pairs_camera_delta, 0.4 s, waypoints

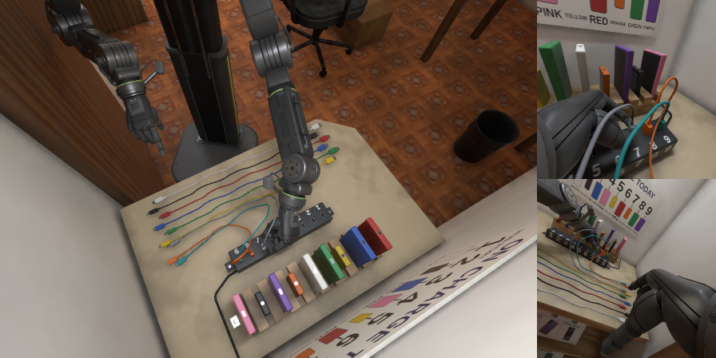R -271 -101 728, 20 60 77, 25 73 -63, 60, tips 13 -11 103, 13 88 104, 5 36 63, -9 33 56, -18 33 50. L -9 158 692, -66 57 49, -42 -82 40, 1, tips 13 -31 104, 14 -51 105, 6 -38 53, -8 -36 47, -18 -35 43. Base. Camera 759, 1 -43 -90

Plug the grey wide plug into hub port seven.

R: position x=+0 y=+0 z=+0 grip=+1 thumb thumb_x=+0 thumb_y=+0 thumb_z=+0 index index_x=+0 index_y=+1 index_z=+0 middle middle_x=+1 middle_y=+0 middle_z=+0 ring ring_x=+0 ring_y=+0 ring_z=+0 little little_x=+0 little_y=+0 little_z=+0 | L: position x=+0 y=-2 z=-3 rotation rx=+0.0 ry=+0.0 rz=-0.1 grip=-1 thumb thumb_x=-1 thumb_y=-10 thumb_z=-3 index index_x=+1 index_y=+11 index_z=-4 middle middle_x=+0 middle_y=+0 middle_z=+0 ring ring_x=+0 ring_y=+0 ring_z=+0 little little_x=+0 little_y=+0 little_z=+1 | base forward=+0 left=+0 turn_left=+0.0
